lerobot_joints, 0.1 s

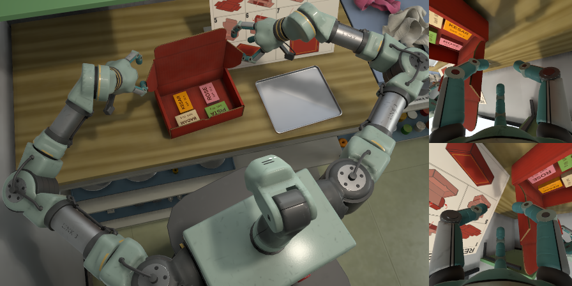R joints 86 66 -77 112 -117 69 112, 559 -281 170, 54 36 -76, -20 93 30, 53, tips 0 -35 146, 31 14 146, -31 18 147. L joints 77 31 -63 101 -135 86 109, 602 45 171, 44 -48 -76, 43 85 -29, 52, tips 0 35 147, 30 -14 147, -30 -17 146. Torso joints 336. Base. Camera -37 176 1116, 34 -22 -91, -47 -88 4
{"right_j1.pos": 85.8, "right_j2.pos": 66.3, "right_j3.pos": -77.5, "right_j4.pos": 111.9, "right_j5.pos": -116.8, "right_j6.pos": 69.5, "right_j7.pos": 112.2, "right_grip.pos": 38, "right_thumb_x.pos": 0.0, "right_thumb_y.pos": -34.9, "right_thumb_z.pos": 146.4, "right_index_x.pos": 30.6, "right_index_y.pos": 13.9, "right_index_z.pos": 146.4, "right_middle_x.pos": -30.7, "right_middle_y.pos": 17.9, "right_middle_z.pos": 146.6, "left_j1.pos": 76.9, "left_j2.pos": 31.4, "left_j3.pos": -63.2, "left_j4.pos": 101.1, "left_j5.pos": -135.0, "left_j6.pos": 86.1, "left_j7.pos": 109.2, "left_grip.pos": 37, "left_thumb_x.pos": 0.0, "left_thumb_y.pos": 34.8, "left_thumb_z.pos": 146.5, "left_index_x.pos": 30.4, "left_index_y.pos": -14.2, "left_index_z.pos": 146.6, "left_middle_x.pos": -29.7, "left_middle_y.pos": -17.3, "left_middle_z.pos": 146.3, "t1.pos": 335.9, "forward.pos": 0.0, "left.pos": 0.0, "turn_left.pos": 0.0}

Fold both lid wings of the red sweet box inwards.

{"right_j1.pos": 82.0, "right_j2.pos": 66.5, "right_j3.pos": -75.4, "right_j4.pos": 111.7, "right_j5.pos": -107.6, "right_j6.pos": 63.7, "right_j7.pos": 104.5, "right_grip.pos": 41, "right_thumb_x.pos": 0.0, "right_thumb_y.pos": -34.5, "right_thumb_z.pos": 146.9, "right_index_x.pos": 32.9, "right_index_y.pos": 24.8, "right_index_z.pos": 147.8, "right_middle_x.pos": -30.6, "right_middle_y.pos": 17.9, "right_middle_z.pos": 146.7, "left_j1.pos": 73.2, "left_j2.pos": 30.9, "left_j3.pos": -60.4, "left_j4.pos": 100.9, "left_j5.pos": -128.1, "left_j6.pos": 82.0, "left_j7.pos": 102.8, "left_grip.pos": 40, "left_thumb_x.pos": 0.0, "left_thumb_y.pos": 35.0, "left_thumb_z.pos": 146.7, "left_index_x.pos": 33.3, "left_index_y.pos": -24.0, "left_index_z.pos": 147.6, "left_middle_x.pos": -29.9, "left_middle_y.pos": -17.5, "left_middle_z.pos": 146.4, "t1.pos": 335.9, "forward.pos": -0.1, "left.pos": 0.0, "turn_left.pos": 0.0}
